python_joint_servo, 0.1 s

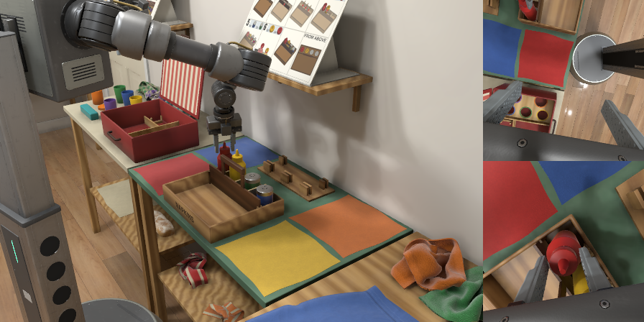R joints 63 42 -89 99 -65 -23 89, 482 -254 147, 11 13 -99, 79 -61 0, 44. L joints 129 9 -110 124 -46 22 -78, 371 16 475, -5 -17 -98, -95 30 0, 110. Torso joints 919. Base. Camera -640 -1296 842, 68 59 -44, 64 -77 -3
right.servo_j([1.102, 0.727, -1.558, 1.736, -1.139, -0.397, 1.546])
right.gripper.move(0.044)
left.servo_j([2.245, 0.149, -1.926, 2.164, -0.804, 0.391, -1.355])
left.gripper.move(0.110)
torso.move(0.919)
base.move(0.000, 0.000, 0.000)

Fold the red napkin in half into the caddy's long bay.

right.servo_j([1.123, 0.729, -1.549, 1.763, -1.173, -0.388, 1.579])
